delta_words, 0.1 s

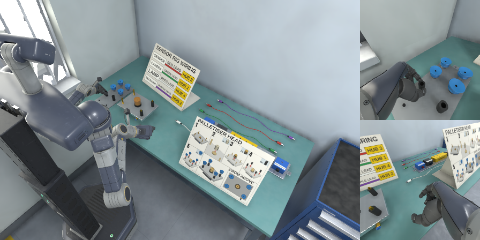R -147 1063 849, -2 76 64, 100 3 0, 32, tips 15 14 124, 16 79 125, 6 43 74, -10 40 66, -21 39 60. L -468 1136 1219, 50 82 27, 46 0 -89, 6, tips 15 -31 124, 16 -60 125, 6 -44 65, -10 -41 58, -21 -40 52. Base. Camera 1176, 3 76 65, 100 -4 0

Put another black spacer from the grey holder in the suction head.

R right 0 close 1t501499500i500500500m500500500r500500499l500500500 L right 1 up 18 cw 1 close 6t502486496i502514495m500500498r500500499l500500500 B500500500
